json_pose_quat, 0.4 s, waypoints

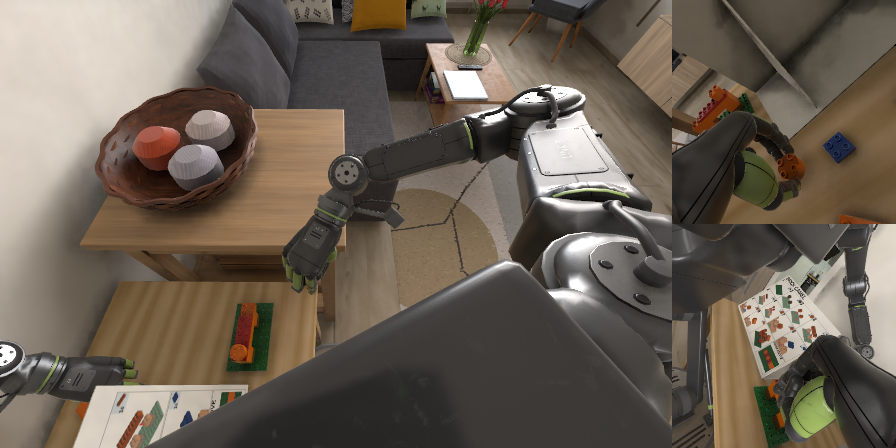R 255 -61 927, -21 26 -94, -48 82 33, 0, tips 21 44 80, 17 48 125, 6 43 74, -10 40 67, -22 39 60. L 284 377 747, -1 0 -100, 54 84 0, 25, tips 15 -25 124, 23 -66 125, 6 -64 125, -10 -40 64, -21 -39 58. Base. Head -26 58. Camera 84 -29 1424, 48 -23 -85, -44 -90 0
{"right": {"position": [0.255, -0.061, 0.927], "rotation": [0.067, 0.263, -0.950, -0.153], "gripper": 0.000, "thumb": [0.021, 0.044, 0.080], "index": [0.017, 0.048, 0.125], "middle": [0.006, 0.043, 0.074], "ring": [-0.010, 0.040, 0.067], "little": [-0.022, 0.039, 0.060]}, "left": {"position": [0.284, 0.377, 0.747], "rotation": [0.005, -0.281, -0.960, 0.000], "gripper": 0.025, "thumb": [0.015, -0.025, 0.124], "index": [0.023, -0.066, 0.125], "middle": [0.006, -0.064, 0.125], "ring": [-0.010, -0.040, 0.064], "little": [-0.021, -0.039, 0.058]}, "base": [0.000, 0.000, 0.000], "head": [-0.452, 1.009]}

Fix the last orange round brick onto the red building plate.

{"right": {"thumb": [0.021, 0.044, 0.081], "index": [0.017, 0.047, 0.125], "ring": [-0.010, 0.040, 0.066]}, "left": {"position": [0.284, 0.377, 0.750], "rotation": [0.001, -0.277, -0.961, 0.000], "gripper": 0.011, "thumb": [0.016, -0.042, 0.120], "index": [0.022, -0.057, 0.123], "middle": [0.006, -0.057, 0.122], "ring": [-0.009, -0.040, 0.059], "little": [-0.021, -0.039, 0.054]}, "base": [0.000, 0.000, -0.001]}
